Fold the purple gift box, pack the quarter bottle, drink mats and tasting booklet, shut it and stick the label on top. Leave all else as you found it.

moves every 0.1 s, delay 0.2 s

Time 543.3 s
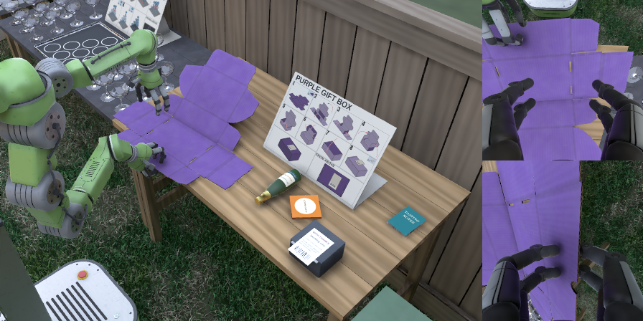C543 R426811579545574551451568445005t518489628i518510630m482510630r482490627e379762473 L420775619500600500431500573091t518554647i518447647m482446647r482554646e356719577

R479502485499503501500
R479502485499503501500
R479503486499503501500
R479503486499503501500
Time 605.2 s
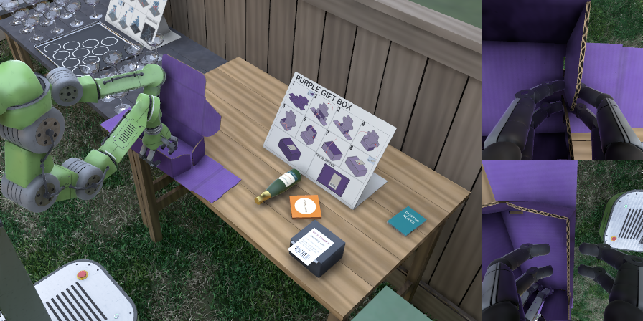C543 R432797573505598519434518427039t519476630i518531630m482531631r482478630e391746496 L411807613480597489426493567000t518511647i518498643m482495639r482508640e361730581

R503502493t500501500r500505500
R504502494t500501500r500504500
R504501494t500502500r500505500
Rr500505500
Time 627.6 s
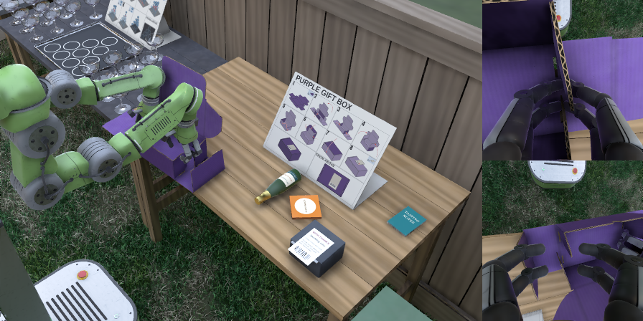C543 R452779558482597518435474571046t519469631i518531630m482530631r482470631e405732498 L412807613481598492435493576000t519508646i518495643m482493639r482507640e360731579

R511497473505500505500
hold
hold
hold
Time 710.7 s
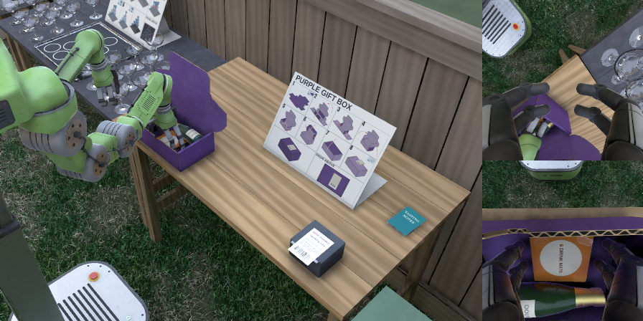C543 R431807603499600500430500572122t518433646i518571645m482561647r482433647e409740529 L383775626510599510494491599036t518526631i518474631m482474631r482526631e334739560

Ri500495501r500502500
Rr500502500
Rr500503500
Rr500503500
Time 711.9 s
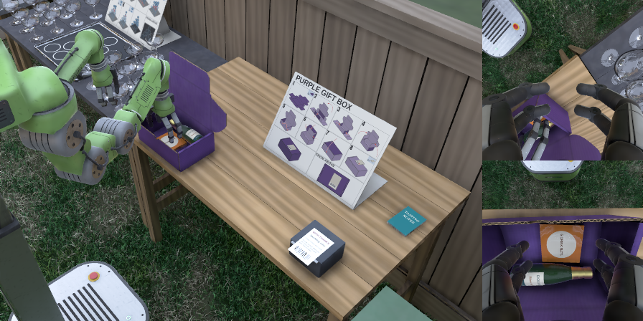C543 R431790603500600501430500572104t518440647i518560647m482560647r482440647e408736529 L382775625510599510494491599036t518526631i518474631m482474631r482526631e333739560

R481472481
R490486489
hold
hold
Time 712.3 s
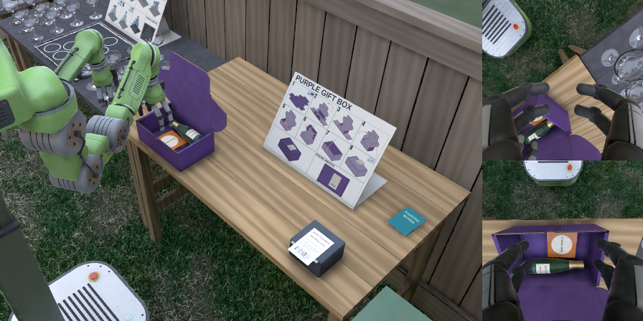C543 R425774597501600501430500572104t518440647i518560647m482560647r482440647e405730524 L382774625510599510494491599036t518526631i518474631m482474631r482526631e334739560

hold
hold
hold
R499499496
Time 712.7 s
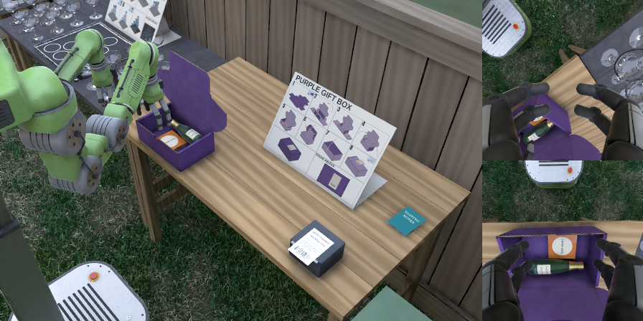C543 R424773596500600500430500572104t518440647i518560647m482560647r482440647e405730524 L382775625510599510494491599036t518526631i518474631m482474631r482526631e334739560

hold
hold
hold
R510500479500509500500t500494500i500506500m500506500r500494500
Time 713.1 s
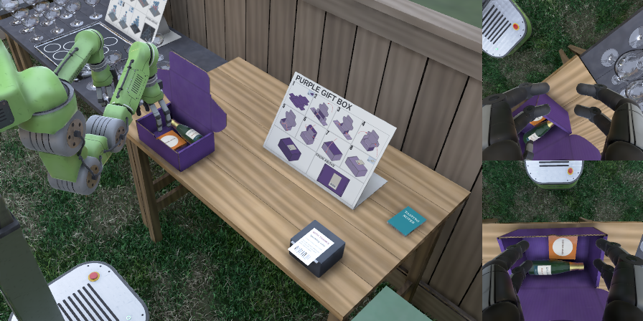C543 R424773595500600500430500572104t518440647i518560647m482560647r482440647e405730523 L382774625510599510494491599036t518526631i518474631m482474631r482526631e333739560

R520500458500519500500t500488500i500512500m500512500r500488500
R524500448500523500500t500487500i500513500m500513500r500487500
R525500447500523500500
R525500449499523500500
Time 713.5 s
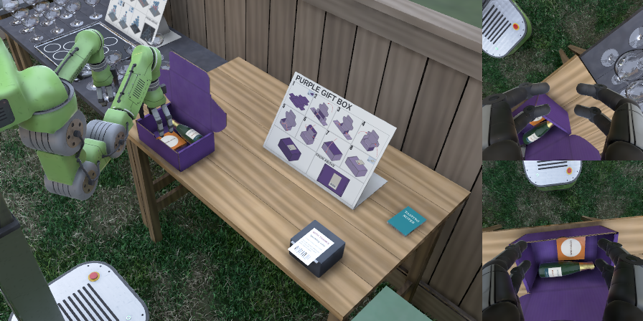C543 R428773588500600500440500580116t518434647i518566647m482566647r482434647e405731516 L382775626510599510494491599036t518526631i518474631m482474631r482526631e334739560

R527500451499523500500
R530501454499522500500
R534501456499522500500
R537501459499522500500
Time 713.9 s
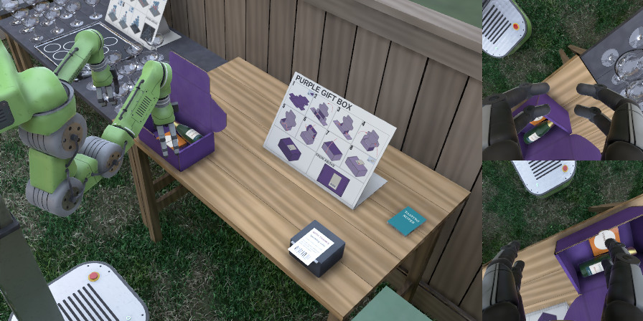C543 R440773566500600501471499596126t518426647i518574647m482574647r482426647e405732500 L382774625510599510494491599036t518526631i518474631m482474631r482526631e334739560

R539500460499522500500
R540500461499522500500
R539500461499522500500
R536500459499521499500
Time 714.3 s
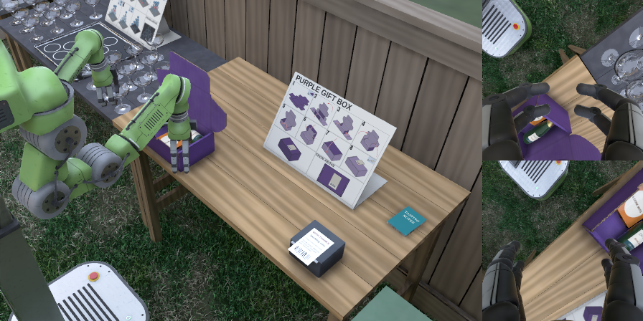C543 R455773549500600501503499600126t518426647i518574647m482574647r482426647e407731493 L382774625510599510494491599036t518526631i518474631m482474631r482526631e334739560

R533500456500520499500
R527500453500519499500
R523500451499518499500
R521500449499518499500
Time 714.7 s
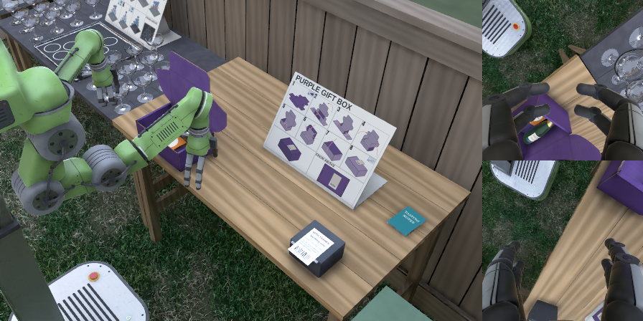C543 R472774532499600501534500594126t518426647i518574647m482574647r482426647e411730489 L382775625510599510494491599036t518526631i518474631m482474631r482526631e334739560

R520500448499518500500
R519500448499518500500
R519500449499518499500
R516500448499518499500
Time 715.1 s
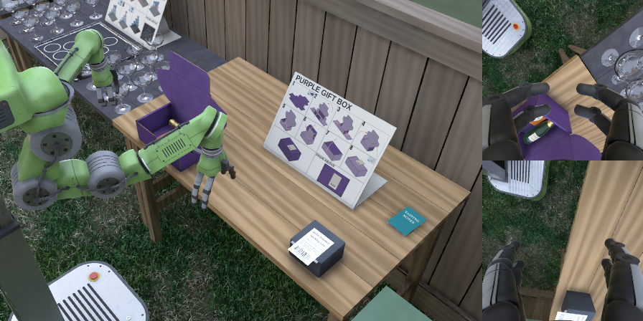C543 R482774511499600501558500582126t518426647i518574647m482574647r482426647e412731484 L382774625510599510494491599036t518526631i518474631m482474631r482526631e334739560

R511500447499519500500
R506499446499521500500
R501499445499522499500
R498500445499522499500
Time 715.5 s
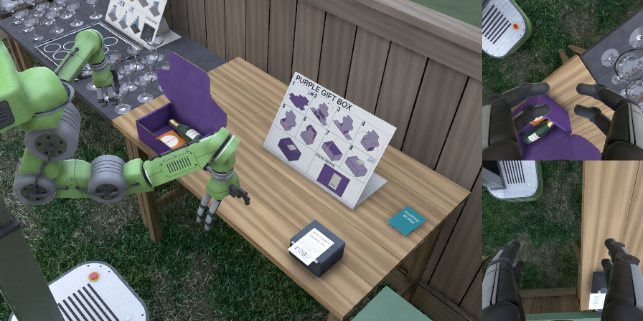C543 R489774489499600501578500563126t518426647i518574647m482574647r482426647e415730479 L382774625510599510494491599036t518526631i518474631m482474631r482526631e334739560

R497500445499522500500
R497500445499522500500
R497500449499521500500
R498500468499513500500
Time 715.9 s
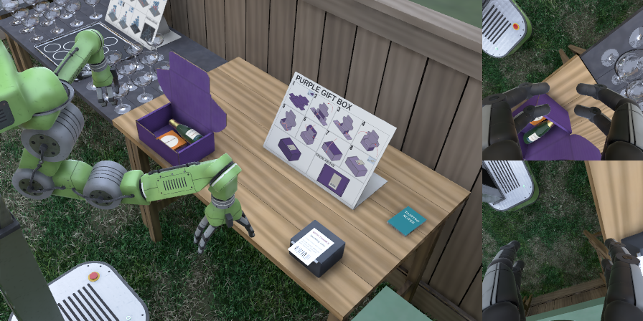C543 R490774465500600501594500534126t518426647i518574647m482574647r482426647e416730473 L382774625510599510494491599036t518526631i518474631m482474631r482526631e334739560

R498499489
hold
hold
hold
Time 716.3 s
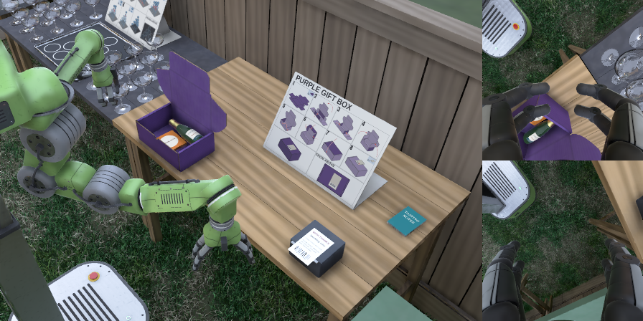C543 R489775450499600501599501515126t518426647i518574647m482574647r482426647e417729469 L382774625510599510494491599036t518526631i518474631m482474631r482526631e334739560

hold
R500500501
hold
R499499501
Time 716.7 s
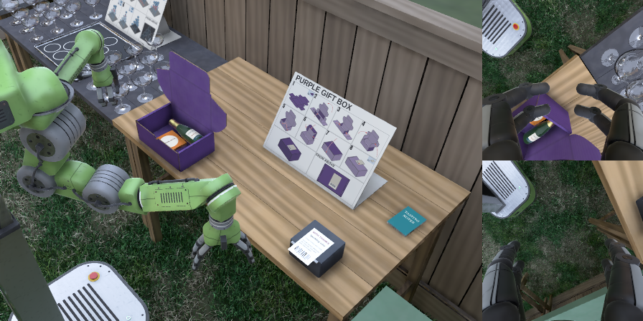C543 R489775451500600500599501515126t518426647i518574647m482574647r482426647e417729470 L382774625510599510494491599036t518526631i518474631m482474631r482526631e334739560

hold
hold
hold
B500498501
B502493506
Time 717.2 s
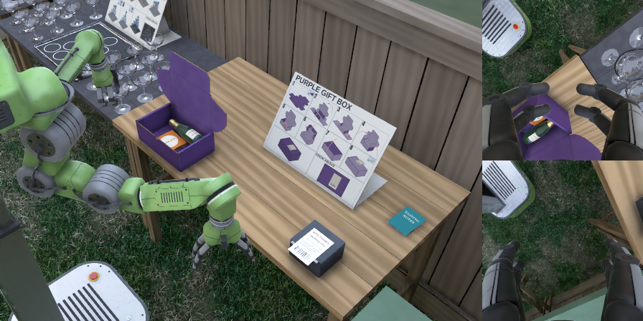C543 R489775451499600500599501515126t518426647i518574647m482574647r482426647e417729470 L382774625510599510494491599036t518526631i518474631m482474631r482526631e334739560

B505485512
B507476518
B509468523
B512461528
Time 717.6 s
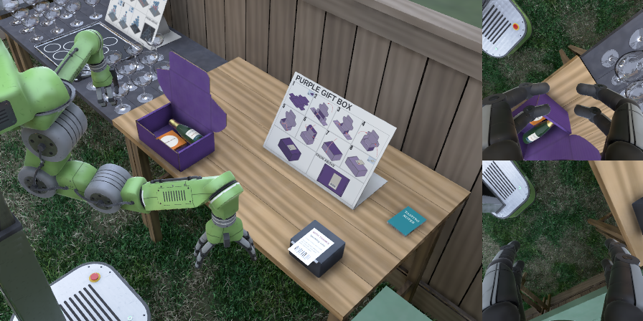C543 R492774453500600500599500517126t518426647i518574647m482574647r482426647e420729469 L382775625510599510492491599036t518526631i518474631m482474631r482526631e335739559

B514455533
B515450537
B517445541
B519442543
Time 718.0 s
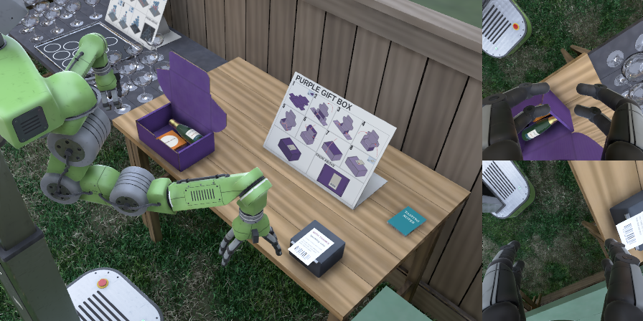C543 R510775456500600500597500525126t518426647i518574647m482574647r482426647e437729468 L387774619509599511484491598036t518526631i518474631m482474631r482526631e345739550

B520440545
B520438547
B520437547
B520438546
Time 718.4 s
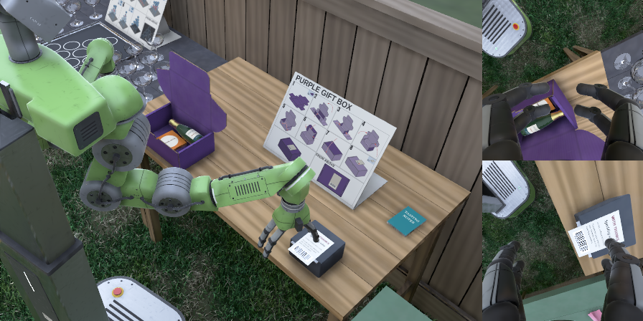C543 R537774466500600500593500537126t518426647i518574647m482574647r482426647e463729468 L394774611508599512471491595036t518526631i518474631m482474631r482526631e361739537

B519440544
B518444542
B516447540
B515452536
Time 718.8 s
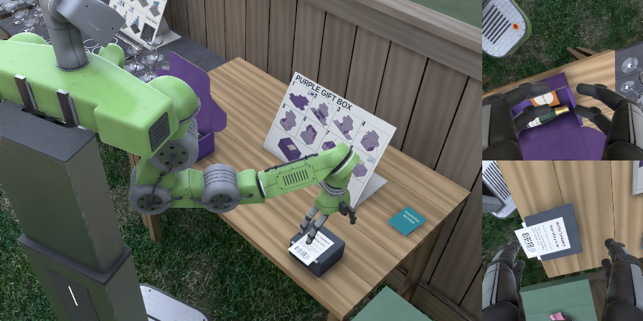C543 R565775480499600500587501549126t518426647i518574647m482574647r482426647e491729471 L403774604506599513459491591036t518526631i518474631m482474631r482526631e381739526

B513458531
B511465526
B508473520
B506480515
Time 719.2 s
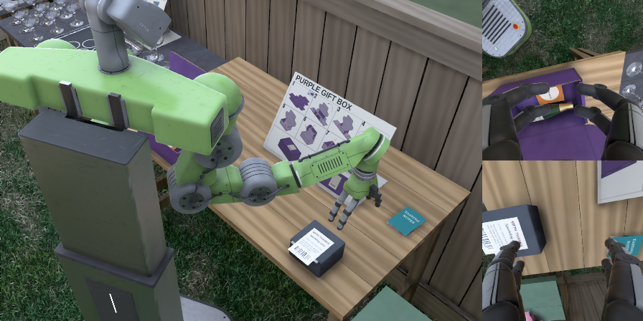C543 R585775494499600500581501559126t518426647i518574647m482574647r482426647e512729477 L411774600504599514449491585036t518526631i518474631m482474631r482526631e397739520

B503488509
hold
hold
hold
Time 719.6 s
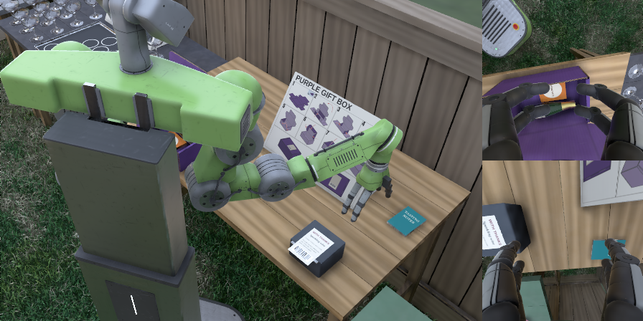C543 R594775501499600500578501562126t518426647i518574647m482574647r482426647e521729480 L414774598504599514445491583036t518526631i518474631m482474631r482526631e404739517

hold
hold
hold
hold
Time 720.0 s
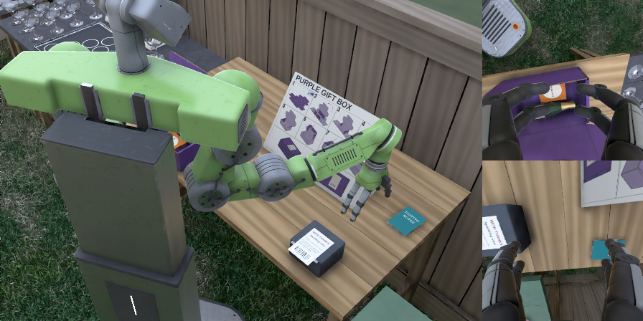C543 R593774501500600500578500562126t518426647i518574647m482574647r482426647e521729480 L413774598504599514445491583036t518526631i518474631m482474631r482526631e404739517

hold
hold
hold
R521501505
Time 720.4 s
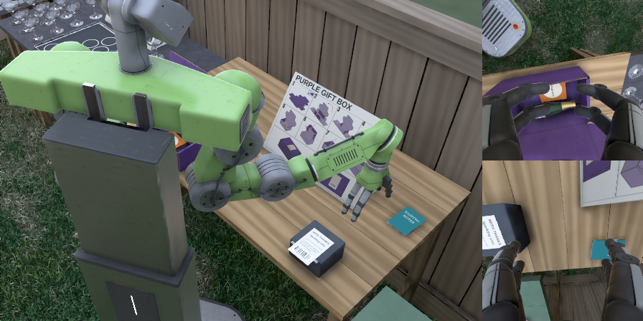C543 R593775501500600500578501562126t518426647i518574647m482574647r482426647e521729480 L414774598504599514445491583036t518526631i518474631m482474631r482526631e404739517

R544503511
R555504514
R555505514
R552505513
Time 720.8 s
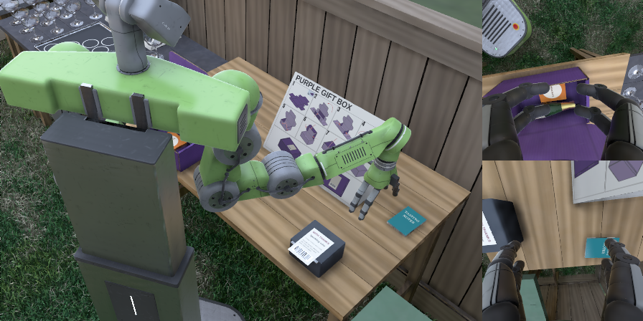C543 R602775503499600500578501562126t518426647i518574647m482574647r482426647e530728483 L413774598504599514445491583036t518526631i518474631m482474631r482526631e404739517

R547506512
R537515510
R526523507
R514518503
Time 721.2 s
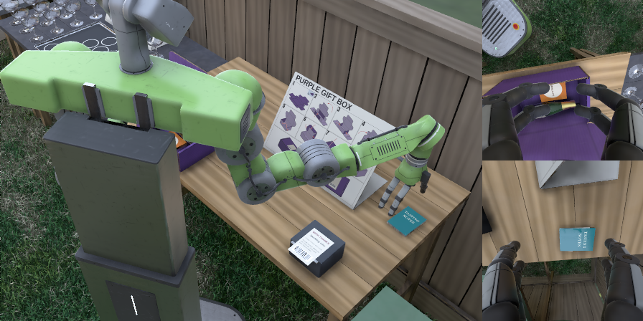C543 R625779509498600499578502562126t518426647i518574647m482574647r482426647e552723489 L414774598504599514445491583036t518526631i518474631m482474631r482526631e404739517

Re500510500
hold
hold
hold
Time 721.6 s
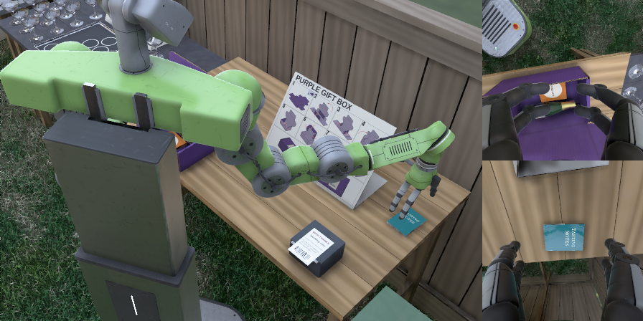C543 R632785512499600499578501562126t518426647i518574647m482574647r482426647e558723491 L414774598504599514445491583036t518526631i518474631m482474631r482526631e404739517

hold
R500520500500501499500
R501539499
R501542499500501500500
